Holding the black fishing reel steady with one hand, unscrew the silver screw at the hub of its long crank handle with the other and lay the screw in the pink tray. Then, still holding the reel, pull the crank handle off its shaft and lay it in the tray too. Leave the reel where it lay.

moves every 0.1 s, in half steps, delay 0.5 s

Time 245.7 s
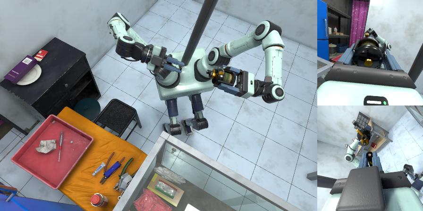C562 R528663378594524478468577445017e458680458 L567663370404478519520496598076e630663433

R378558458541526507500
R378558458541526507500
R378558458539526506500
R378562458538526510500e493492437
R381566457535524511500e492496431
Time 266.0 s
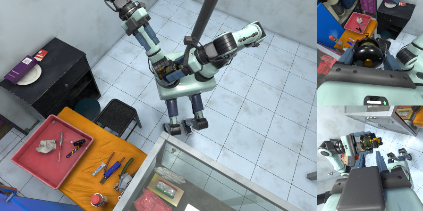C562 R503649392561561449427568494034e474671468 L518668377426567498519524595076e610660426

hold
hold
hold
hold
hold
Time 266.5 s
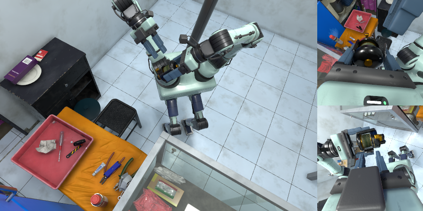C562 R509657390561562451427569497034e475673472 L516668378429570496520526595076e607660425

hold
hold
hold
hold
hold
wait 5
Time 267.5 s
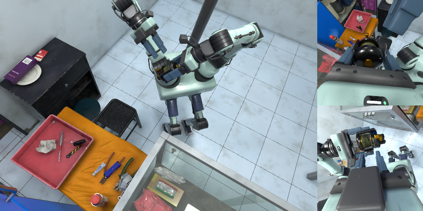C562 R509657390561562451427569497034e475673472 L516668378429570496520526594076e607660425

hold
hold
hold
hold
hold
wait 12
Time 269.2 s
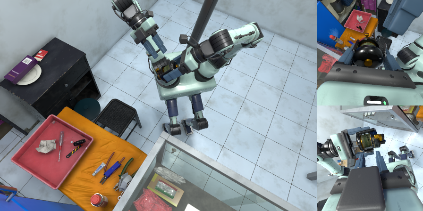C562 R509657390561562451427569497034e475673472 L516668377429570496520526594076e607660425

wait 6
R501500498500500500540
R504500497500500500540
R507504495498500499540
R511508492498500499516
R515514487
R519520485
R522524482
R525526481
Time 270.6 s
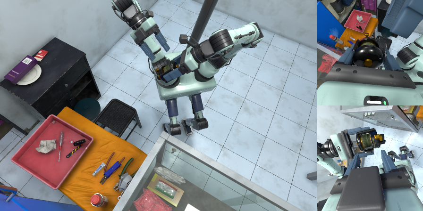C562 R509657390561562451427569497074e475673472 L516668378429570496520526594076e607660425

R526526479
R526526479
R523524480
R521520484
R518516487
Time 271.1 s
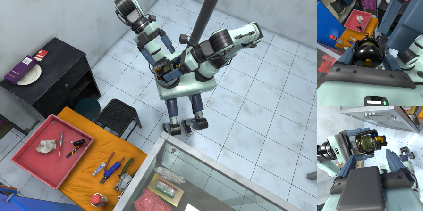C562 R513660387561562451428569496090e475673473 L516668377429570496520526594076e607660425

R514514489
R511510492
R507508495
R504504496
hold
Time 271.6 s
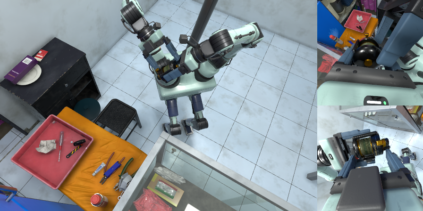C562 R518665383561562451428569496090e476673472 L516668377429570496520526594076e607660425

hold
hold
hold
hold
hold
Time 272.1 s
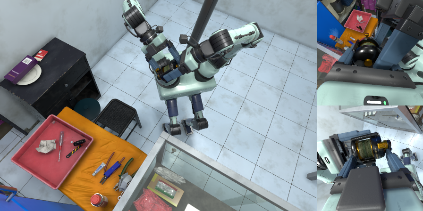C562 R520667382561562451428569496090e476673472 L516668377429570496520526594076e607660425

hold
hold
hold
hold
hold
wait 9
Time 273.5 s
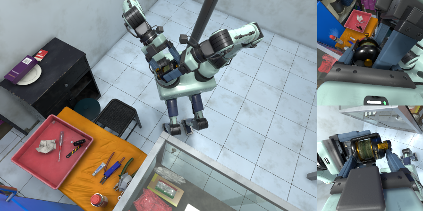C562 R520667381561562451428569496090e476673472 L516668377429570496520526594076e607660425

hold
hold
hold
hold
hold
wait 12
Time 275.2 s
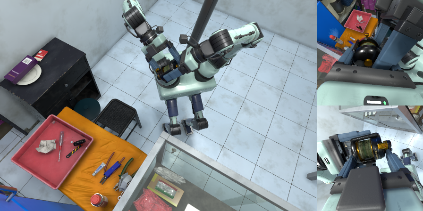C562 R520667381561562451428569496090e476673472 L516668377429570496520526594076e607660425

hold
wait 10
R500500500500500500460
R500500500500500500460
R500500500500500500460
R500500500500500500490
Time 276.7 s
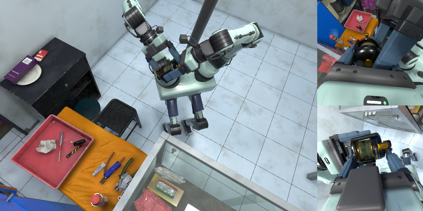C562 R520667381561562451428569496090e476673472 L516668377429570496520526594076e607660425

R500500500500500500490
R500500500500500500490
hold
hold
hold
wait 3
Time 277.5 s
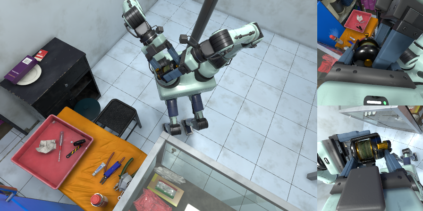C562 R520667381561562451428569496081e476673472 L516668377429570496520526595076e607660425

hold
hold
hold
hold
hold
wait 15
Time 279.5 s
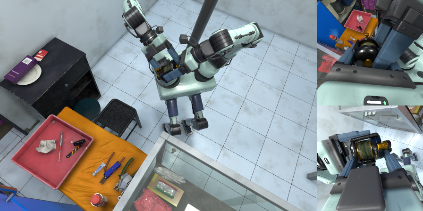C562 R520667381561562451428569496081e476673472 L516668377429570496520526595076e607660425

hold
hold
hold
hold
hold
L500498500500500500512
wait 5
L503498495
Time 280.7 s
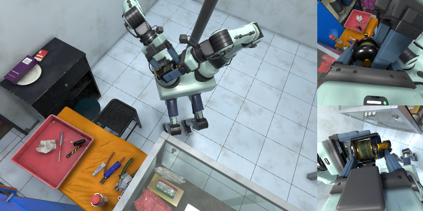C562 R520667381561562450427569496081e476673472 L516668378429570497521525594088e607660425

L506494496
L509492495
L511490496
R500502504 L512488495
L512486495
L513484495
L514482494
L516482495
R500500500500500500500 L498500499500500500500
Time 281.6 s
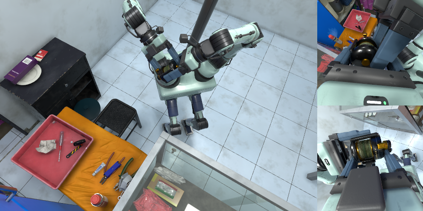C562 R520667381561561450428569496080e476673472 L516668378429571497521525595088e607660425

hold
hold
hold
hold
L500500500
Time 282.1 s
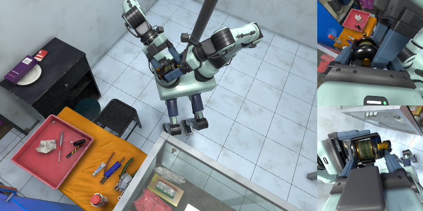C562 R521666381562561450428569493080e475673472 L518667379430571499522524595088e606660425

L500500500499500502506
L499500497
L499498493
L498498490
L497498487
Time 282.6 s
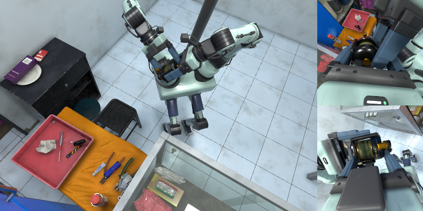C562 R520667381562561450428569494080e476673472 L517667378430571499522523595088e606660425

L497498487
L498498486
L498496486
L497496483
hold
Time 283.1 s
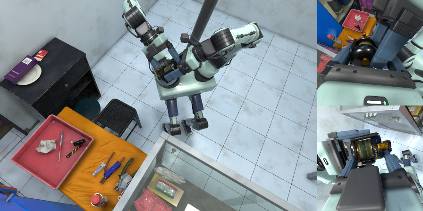C562 R520667381561561449427569494080e476673472 L517667379430571499522523595093e606661425

hold
hold
L511494505
L521484508
L532472511
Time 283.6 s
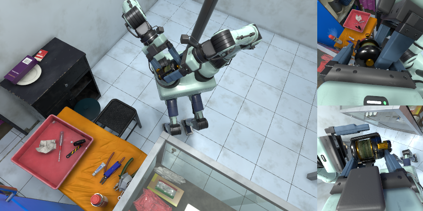C562 R521667381562561450427569494080e476673472 L517666376429571499522524595094e605661423

L542462510
L550454507
R496498498 L555448505
R484502492501504494500 L554446504
R470506483504508488500 L552450503
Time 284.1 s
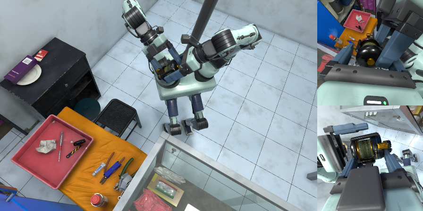C562 R521667381562561450428569494080e476673472 L518665376429571498522524595094e605661424

R453510472505512480500 L543458503
R439510465505516476500 L535466502
R426512457506520470500 L522478500
R415516451508522466500 L511488501
R409518446510524462500
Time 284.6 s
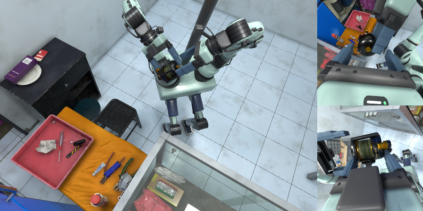C562 R520667381562561450428569495080e475673472 L528656378429570498522524595094e607661425

R405520444511526461500
R402520441511526461500 L500500500
R401520442511526461500
R400520441510526462500
R401520442511526463500
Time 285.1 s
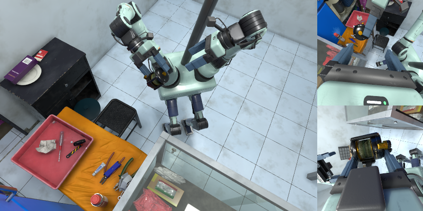C562 R507670373566552446442581506080e472675471 L535649378429571498522524595094e605661423

R401520442510526462500
R401520442511526461500
R400522441511526461500
R400520441511526461500
R400520441511524461500e462522455
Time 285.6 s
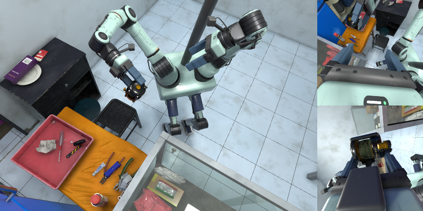C562 R487674361568537437469593521080e466677466 L535649378429571498522524595094e604661423

R400520441511524461500e461524452
R400522441511526461500e464526451
R400522441511526461500e467526450
R400522441511526461500e468528446
R398522441511526461500e469530445
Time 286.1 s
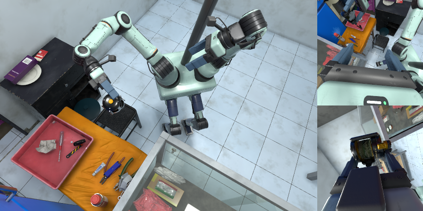C562 R468678350565525428498595531080e459679458 L535649378429571498522524595094e604661423

R398522441512526461500e470532443
R399522443511526463500e471534441
R400526444510526462500e473538442
R401532447510526462500
R403540448511528461500
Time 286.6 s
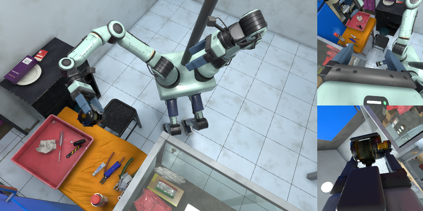C562 R445683336556513418534587537080e452685447 L535649378429571498522524595094e604661423

R408548452510528462500
R413558455510530462500
R416568458509530464500
R420578463509532464500
R426588465509532464500
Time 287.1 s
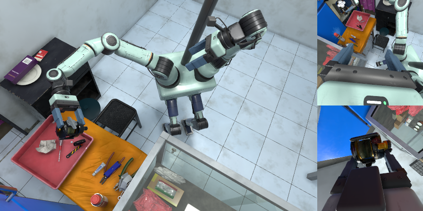C562 R424689324543507410562570535080e446692435 L535649378429571498522524595094e604661423

R430598470511532465500
R433608473510532467500
R437614478510534467500
R438620481510534467500
R443622481510534467500
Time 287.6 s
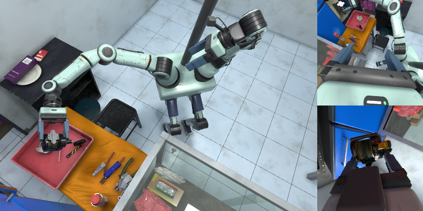C562 R405702315524505403584548524080e442701426 L535649378429571498522524595094e604661423

R442624482511534468500
R444626481511534470500
R444626481510532471500
R455622482507526477500
R467616481504520482500
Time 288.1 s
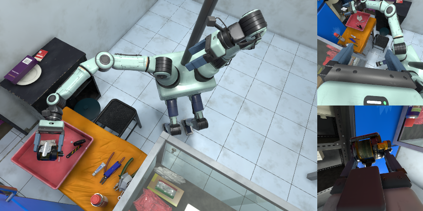C562 R391724309502509400597524504080e439711424 L535649378429571498522524595094e604661423

R480602481
R489588481
R495570484
R499554488
R499534493
